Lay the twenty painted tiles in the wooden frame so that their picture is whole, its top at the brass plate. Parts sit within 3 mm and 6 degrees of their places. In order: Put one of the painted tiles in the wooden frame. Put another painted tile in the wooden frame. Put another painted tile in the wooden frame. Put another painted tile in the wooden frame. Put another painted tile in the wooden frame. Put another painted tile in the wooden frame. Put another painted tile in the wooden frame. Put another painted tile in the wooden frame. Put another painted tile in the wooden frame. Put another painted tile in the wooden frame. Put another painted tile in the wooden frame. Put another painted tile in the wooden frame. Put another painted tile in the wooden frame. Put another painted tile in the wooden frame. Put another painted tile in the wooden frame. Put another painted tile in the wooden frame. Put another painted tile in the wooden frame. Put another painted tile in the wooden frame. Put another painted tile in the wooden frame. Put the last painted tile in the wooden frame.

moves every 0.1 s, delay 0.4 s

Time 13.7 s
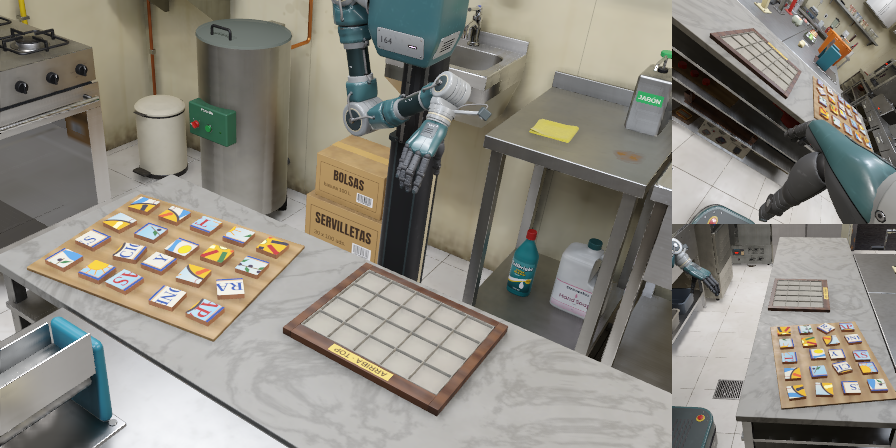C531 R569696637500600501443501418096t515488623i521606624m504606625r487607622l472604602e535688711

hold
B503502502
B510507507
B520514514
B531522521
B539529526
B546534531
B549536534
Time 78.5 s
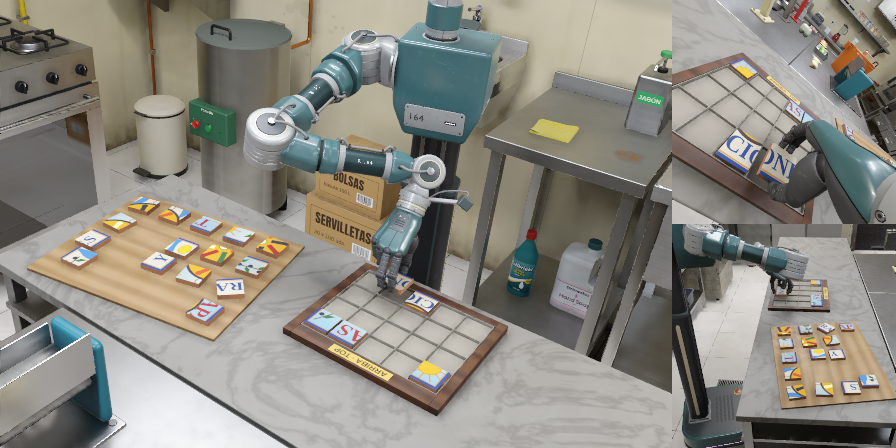C531 R547709551500600500443500418049t514514624i523579626m506578625r490542556l478542551e480648579

hold
R502501500t502513499i500494499m500493499
R502505500500501500500t502511499i500495499
R502509500500502500500t501510499i500496499m500494499
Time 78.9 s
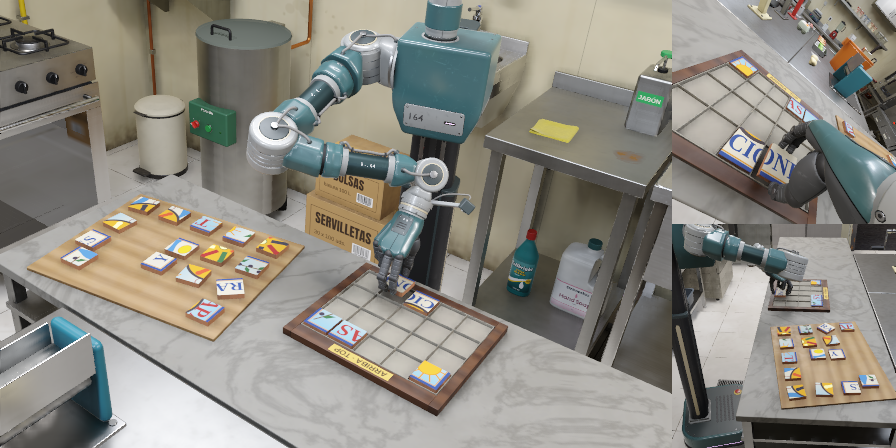C531 R547710551500600500442500418049t513514624i524578626m506578625r490542556l478542551e481649579

R502509500t501510499
R502507500t500509499m500495499
Ri500497500
hold
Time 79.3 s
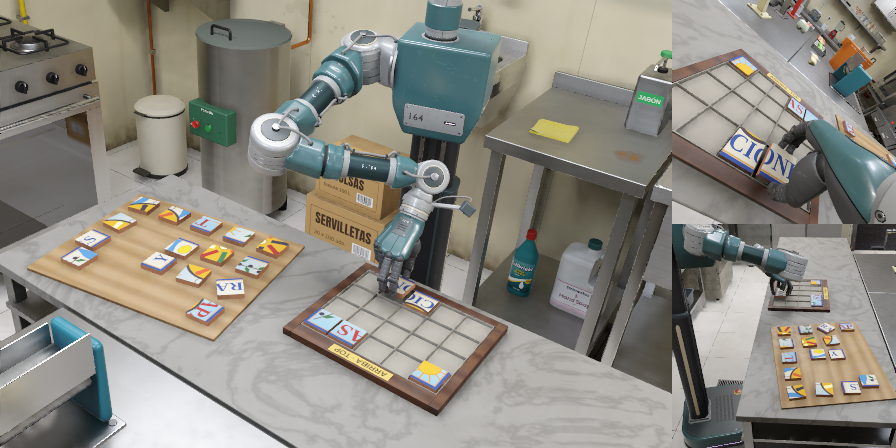C531 R547711551500600500441500419050t514514624i524578625m506578625r490542556l478542551e482650578

Rt501508499
hold
Rr500500501
hold
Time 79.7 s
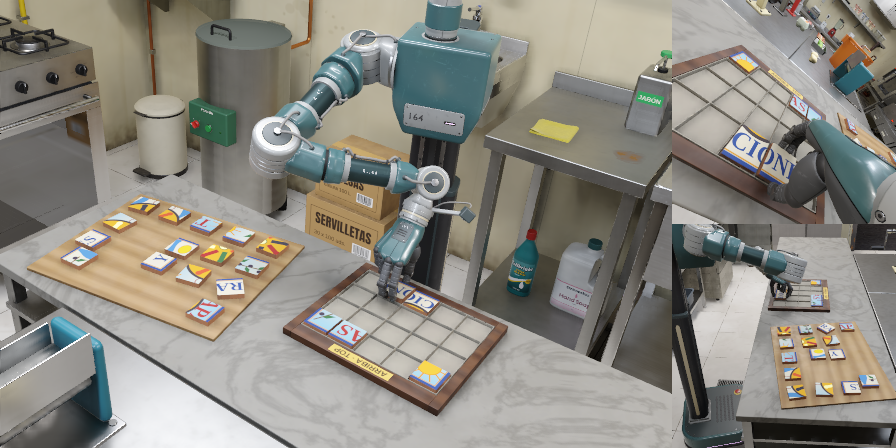C531 R548714551500600500441500419050t514514624i524579625m506578625r490542556l478542551e482652579

R500501500
Rl500499501
hold
hold
Rt500505500i500498500m500497500
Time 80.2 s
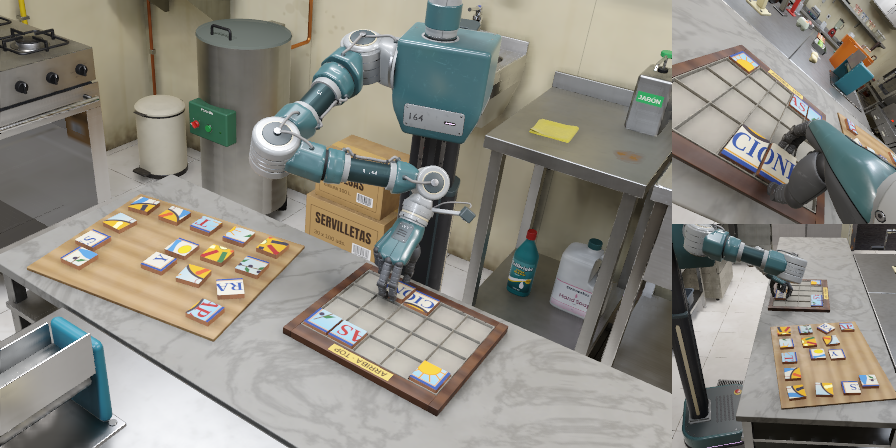C531 R548714551500600500441500419050t514513624i524579625m506578625r490542557l478542551e482652579

R500501501500501500500t500501500i500499500m500499500
Rt500499500i500501500m500501500
Rt500499500i500502500m500501500
Rt500498500i500502500m500502500
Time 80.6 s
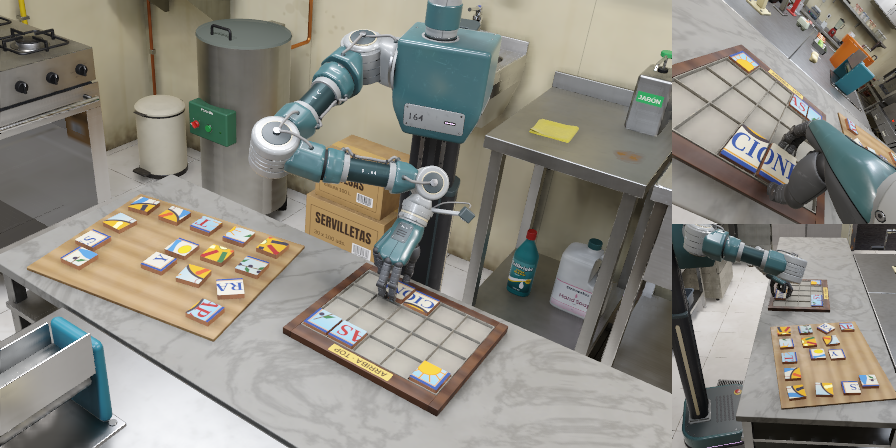C531 R547714551500600500441500419050t515513624i524579625m506578625r490542557l478541552e482652579

Rt500497500i500503500m500503500
Rt500494500i500505500m500505500r500500502l500500501
Rt500494500l501498503
Rt500494500r500498506l501499503
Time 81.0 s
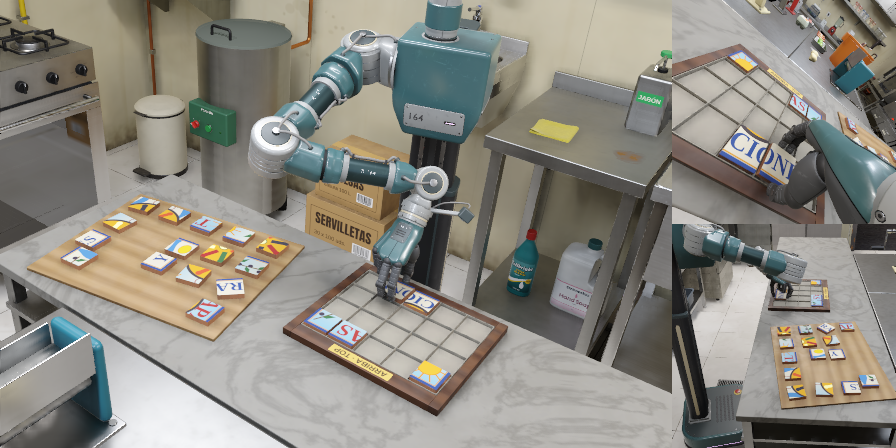C531 R547714551500600500440500420052t515512624i524580625m506580626r490542557l478541552e482652579

Rt500494500
Rm500501500r500500503l500500502
Rr500500502
Rr500500502l500500502
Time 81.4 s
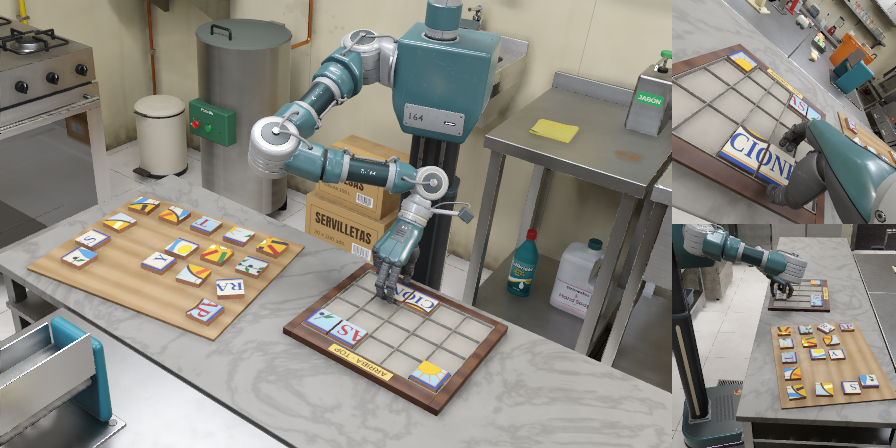C531 R547714551500600500440500420059t515510624i524585625m507584626r490542559l478541553e482652579

hold
Rr500500502l500500502
hold
R502496501
R501489501499499501500t499498501
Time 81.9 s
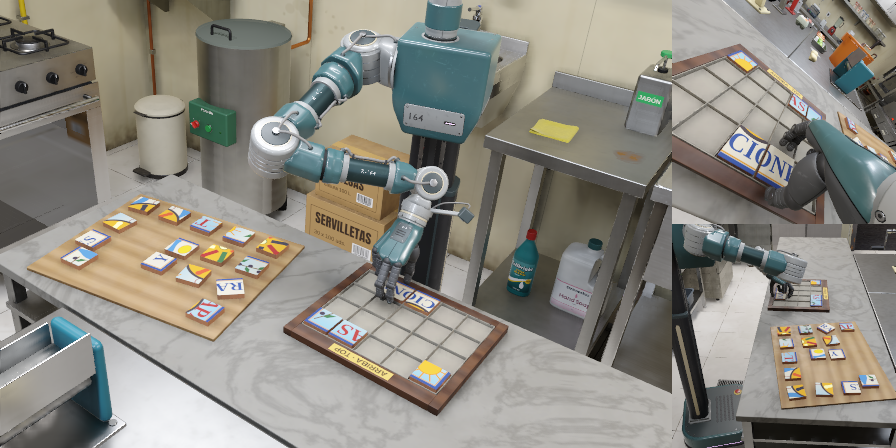C531 R547714551500600500440500420064t515507624i524585625m507585626r490541564l478540557e482652579

R494485500t500502501e492486500
R484484500t500504500l501499501
R470486500500499500500
R459488501
R448491502500499501500e454478537
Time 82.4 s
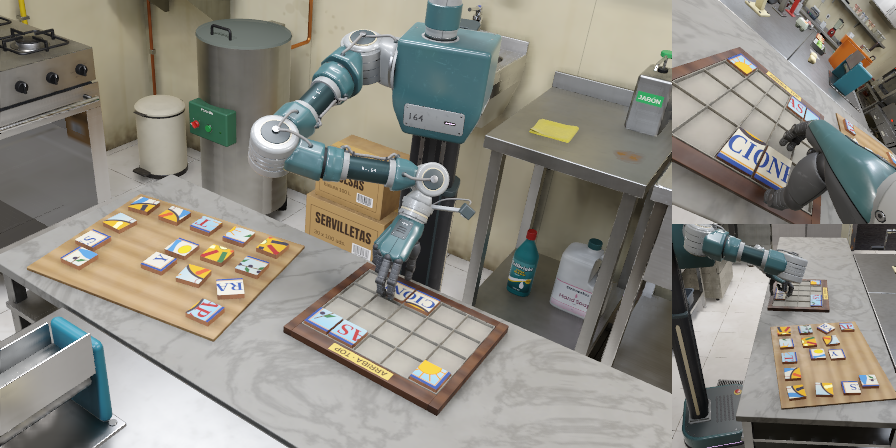C531 R547711551500600499441499419066t515504625i524585625m507585626r490541566l478540559e482651579

R441492502500498501500
R438493503
R437494506500498500500e458481565
R438495509500498500500e465481568
